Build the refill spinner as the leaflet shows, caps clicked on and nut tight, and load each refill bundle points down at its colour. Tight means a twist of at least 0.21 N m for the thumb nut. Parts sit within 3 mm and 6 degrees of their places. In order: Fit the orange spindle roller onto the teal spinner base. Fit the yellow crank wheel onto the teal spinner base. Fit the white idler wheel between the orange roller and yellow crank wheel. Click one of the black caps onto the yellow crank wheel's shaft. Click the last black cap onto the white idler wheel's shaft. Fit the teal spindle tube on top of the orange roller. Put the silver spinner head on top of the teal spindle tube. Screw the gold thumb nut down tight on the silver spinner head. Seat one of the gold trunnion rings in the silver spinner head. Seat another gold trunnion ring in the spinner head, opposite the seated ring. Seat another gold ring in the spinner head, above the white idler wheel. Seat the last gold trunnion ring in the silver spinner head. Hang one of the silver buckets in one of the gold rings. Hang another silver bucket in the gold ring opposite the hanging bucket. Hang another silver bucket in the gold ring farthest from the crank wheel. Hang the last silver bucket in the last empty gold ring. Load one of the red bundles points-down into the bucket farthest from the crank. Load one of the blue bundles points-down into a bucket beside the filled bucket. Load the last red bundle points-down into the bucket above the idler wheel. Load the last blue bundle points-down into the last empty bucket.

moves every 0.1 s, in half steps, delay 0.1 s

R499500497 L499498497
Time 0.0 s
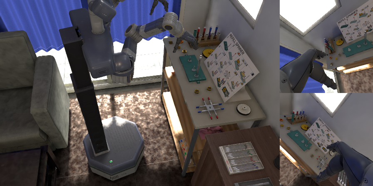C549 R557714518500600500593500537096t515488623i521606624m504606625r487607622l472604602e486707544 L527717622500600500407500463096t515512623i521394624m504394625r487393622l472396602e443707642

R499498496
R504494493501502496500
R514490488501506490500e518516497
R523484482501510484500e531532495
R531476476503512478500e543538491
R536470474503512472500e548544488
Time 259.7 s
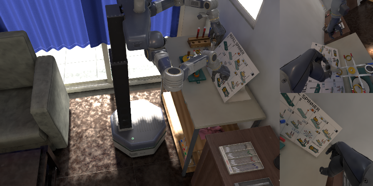C549 R614763504500600500599500517033t515514624i515579625m507544574r490540566l478540560e533700444 L614741565500600500451500587014t515475624i516437625m506455563r490458556l478458550e564709653

Lt503480494i502519494r500499500
hold
hold
hold
hold
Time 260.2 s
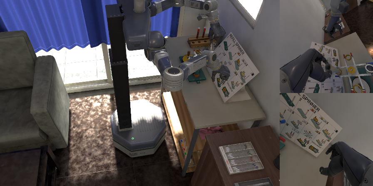C549 R614763504500600500599500517033t515514624i515579625m507544574r490540566l478540560e532700444 L614742565500600499451500587014t516474624i515436626m506455563r490457556l478458550e564710653

hold
hold
L495498503
L494498504
hold
hold
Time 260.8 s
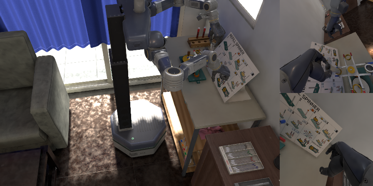C549 R614763505500600500599500517033t515514624i515579625m507544574r490540566l478540560e532700444 L614742565500600499451500587014t516474624i515436626m506455563r490457556l478458550e564710653

hold
L497500503501502498500
L497502503
L497506503t500481495i503520493
L499508504
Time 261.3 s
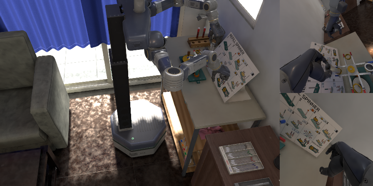C549 R614763505500600500599500517033t515514624i515579625m507544574r490540566l478540559e532700444 L614743565501600500452501588014t516474624i515436626m506455563r490457556l478458550e563711654

L499508502
L497506501
hold
L497502503
hold
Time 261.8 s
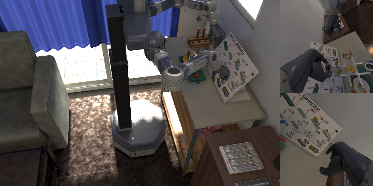C549 R614763505500600500599500517033t515514624i515579625m507544574r490540566l478540559e532700444 L614744565500600500452501588014t515474624i515436626m506455563r490457556l478458550e563712654

hold
hold
L497506501
L496516501
L496532501
L497548503e498520506
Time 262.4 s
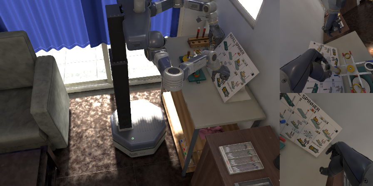C549 R614762505500600500599500517033t515514624i515579625m507544574r490540566l478540559e532700444 L614747565500600500452500588014t515474624i515436626m506455563r490457556l478458550e563713654

L497560501
L497564501
L497556501
L497542501
L497522501
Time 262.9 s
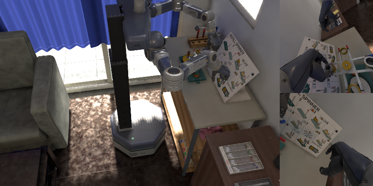C549 R614762505500600500599500517033t515514624i515579625m507544574r490540566l478540560e532700444 L614762565500600500452500588014t515474624i515436626m506455563r490457556l478458550e562721655

L497506503
hold
hold
R485494487 L497498501t501485496i503515495
R470490469 L497496501t500495499i501505499
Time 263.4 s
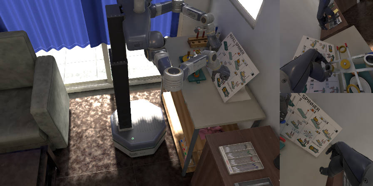C549 R614762505500600500599500517033t515514624i515579625m507544574r490540566l478540560e532700444 L614765566501600500452501588014t515474624i515436626m506455563r490457556l478458550e562723656

R455484452 Lt500501500i500499500
R442482437 L496492501t500502500i499498500
R435478429e389504498 L497476501t500503500i499497500e502484501
R436478431500498500500e394520504 L497464503t500504500i500496500e502476501
R458482459500494500500e444590497 L499474508t500509500i500489500m500501505r500502503l500502504
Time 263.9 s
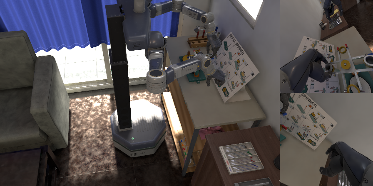C549 R601758490500600500599500517033t515514624i515579625m507544574r490540566l478540560e509701442 L614763565500600499452501588018t515477624i515433626m506455563r490457556l478458550e562721656

R482490486500496500500e500664494 L502492513t500506500m500501506r500501503l500501503
R490498486499502502500e527676507 L505498516500498500500m500500507r500502507l501502506
R488502484499504502500e518614516 L505500516m500500506r500500504l500501502
R485500487e505550512 L501500515500498500500m500500505r500500504l500500502
R486494491499502502500e499516504 L500496515r500500502l500500502
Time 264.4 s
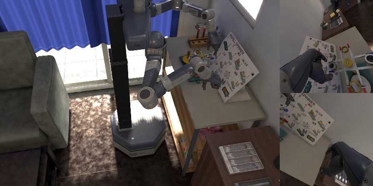C549 R595756481501600501598499518033t515514624i515579625m507544574r490540566l478540560e503734444 L615760568500600500451500587030t515484624i515422626m506456571r490459562l478460556e562720657

R486496491e499510504 L500498515501498498500m500500502r500500502
R489496490e497510503 L501498515
R490496491e497512503 L501498515500498500500r500501501l500500502
R490496491e502522507 L501498515r500501501
R489494490e505530510 L501498515500498500500r500501501l501500501
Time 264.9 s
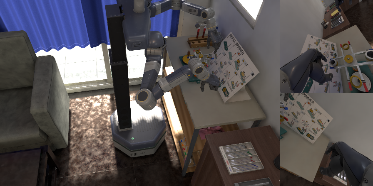C549 R592756478500600500599500517033t515514624i515579625m507544574r490540566l478540560e501738445 L616760572501600500450501586030t515484624i515422626m506456574r490459565l478460558e560720659

R487502489e506540514 L508506534500496500500
R483512486e505556523 L518516567500490500500
R487514489e506550521 L524524590498486499500
R493506496e505522510 L525528598498486499500
L527526599500484500500
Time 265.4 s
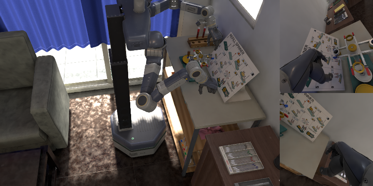C549 R589757475500600501599500517033t515514624i515579625m507544574r490540566l478540560e502750450 L620763586501600500444501583030t515484624i515422626m506456574r490460566l479460559e555723666

L528526595502484501500
L526526595502484501500e471514526
L526526595500482500500e474510523
L528526595500482500500e475512519
L526528597500484500500
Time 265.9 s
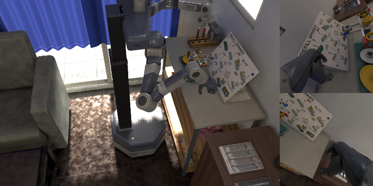C549 R588758474500600500599500517033t515514624i515579625m507544574r490540566l478540560e502751450 L628770612501600500431501573030t515484624i515422626m506456574r490460566l479460559e546727675

L526528597500484500500
L526526595502484501500
L526526595502484501500e491508503
L526526595501484498500e497504501
L525524592501486498500
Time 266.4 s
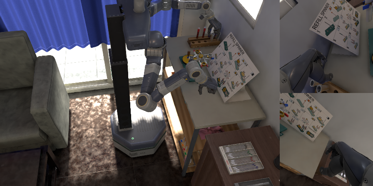C549 R588757475500600500599500517033t515514624i515579625m507544574r490540566l478540560e502751450 L636778639500600500421500561030t515484624i515422626m506456574r490460566l479460559e542732677

L524522583500488500500
L520520569500492500500
L513514550501494498500
L507506530503496499500
L501500511
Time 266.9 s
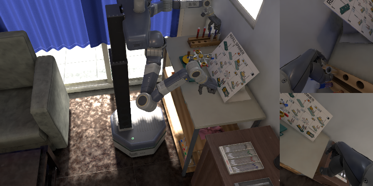C549 R589757475500600500599500517033t515514624i515579625m507544574r490540566l478540560e502751450 L642785660500600499415501553030t515484624i515422626m506456574r490460566l479460559e544733675

L499498502
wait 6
L498498499
hold
hold
hold
L498512499t500495500i500507499
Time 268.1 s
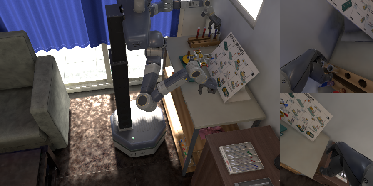C549 R588757475500600500599500517033t515514624i515579625m507544574r490540566l478540560e502751450 L643785661500600500415500552030t515484624i515422626m506456574r490460566l479460559e545733674

L500526500497498501500
L500526500t500495500i500506500
L499518497500500500500t500496500i500504500
Lt500496500i500504500
Lt500496500i500505500
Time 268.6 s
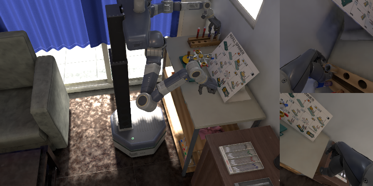C549 R589757475500600500599500517033t515514624i515579625m507544574r490540566l478540560e502751450 L643790661500600500414500552021t515479624i515429625m506456574r490460566l479460559e545736673

L497498501t500496500i500505500
Lt500496500i500505500
Lt500499500i500501500
Lt500492498i501508498m500500499r500500499
Lt501485496i502515495m500500497r500500497l500500497
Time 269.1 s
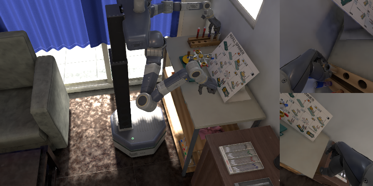C549 R588757475500600500599500517033t515514624i515579625m507544574r490540566l478540560e502751450 L643790661500600500414500552015t515475625i515434626m507456574r490460566l479460559e545736673

Lt501480494i503520493
L498494499t502481494m500500497r500500497
L498478499t502480494m500500497r500500497l501499498e501484504
L496458499i503520494m500500497l501499498
L492440491500498500500m500500497r500500497l500499498
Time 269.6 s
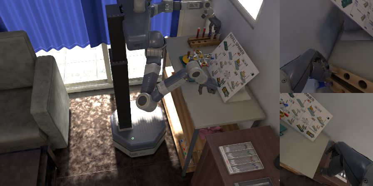C549 R589757475500600500599500517033t515514624i515579625m507544574r490540566l478540560e502751450 L643787661500600500414500552013t515473624i515435625m507456570r490460561l479460555e545735673

L488426477
L480434452500496500500m500500497r500499497l500500498
L469450425500494500500e481472521
L464458415500494500500m500500497l500499498
L463458412500494500500m500500497r499499499l500499498
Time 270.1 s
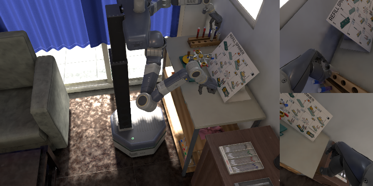C549 R588757475500600500599500517033t515514624i515579625m507544574r490540566l478540560e502751450 L638771648500600500412500548013t515473624i515435626m507456566r491459558l479459553e541727679

L464458411500494500500
L466458411498492499500e504464501
L466460411498492499500m500499499r500499499
L463460412499492502500
L463458412499492502500
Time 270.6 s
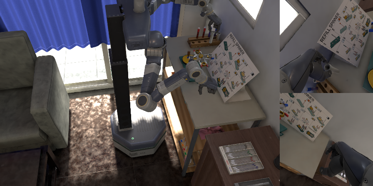C549 R588757475500600500599500517033t515514624i515579625m507544574r490540566l478540560e502751450 L629760623501600500409501542013t515473624i515435626m507455563r490458556l478458551e541718680

L466458411500492500500e526460479
L466458411500492500500e530456472
L463460412500492500500e531460468
L463458412498492499500e533462462
L465458413498492499500e536460455
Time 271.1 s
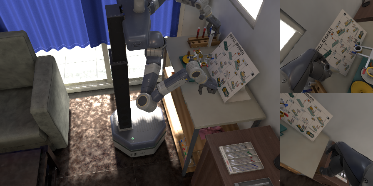C549 R589757474500600500599500517033t515514624i515579625m507544574r490540566l478540560e502751450 L619749599501600500406500535013t515473624i515435626m507455562r490458556l478458551e548707673

L465460413500492500500e539460445
L463458412500492500500e539462437
L463458412500492500500e533458435
L464460415500492500500
L464458415500492500500
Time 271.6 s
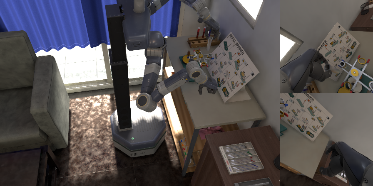C549 R589758474500600500599500517033t515514624i515579625m507544574r490540566l478540560e502751450 L610738574501600500404501528013t515473624i515435626m507455562r490458556l478458551e558696658

L463460412500494500500e535492417
L463468412500494500500
L466484416500494500500
L473522439500494500500
L482554465
